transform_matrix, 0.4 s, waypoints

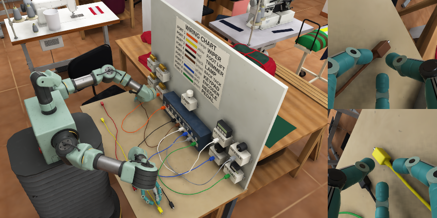R 335 -475 38, 1 -77 -63, -1 63 -77, 28, tips 0 -20 151, 20 12 146, -20 11 146. L 620 283 39, 7 77 -63, 5 63 78, 23, tips 0 13 146, 20 -11 147, -20 -12 146. Base. Camera -11 -1082 1287, 39 63 -68, 86 -51 2
right matrix: -1.000 -0.010 0.011 0.335 -0.015 0.633 -0.774 -0.475 0.001 -0.774 -0.634 0.038; gripper: 0.028; thumb: 0.000 -0.020 0.151; index: 0.020 0.012 0.146; middle: -0.020 0.011 0.146
left matrix: -0.996 0.053 0.066 0.620 0.084 0.627 0.774 0.283 -0.001 0.777 -0.629 0.039; gripper: 0.023; thumb: 0.000 0.013 0.146; index: 0.020 -0.011 0.147; middle: -0.020 -0.012 0.146
base: 0.000 0.000 0.000

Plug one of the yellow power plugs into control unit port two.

right matrix: -0.999 -0.018 0.028 0.335 -0.033 0.629 -0.777 -0.508 -0.004 -0.777 -0.629 0.023; thumb: 0.000 -0.020 0.150; index: 0.020 0.012 0.147
left matrix: -0.991 0.082 0.105 0.621 0.133 0.623 0.771 0.312 -0.002 0.778 -0.628 0.022
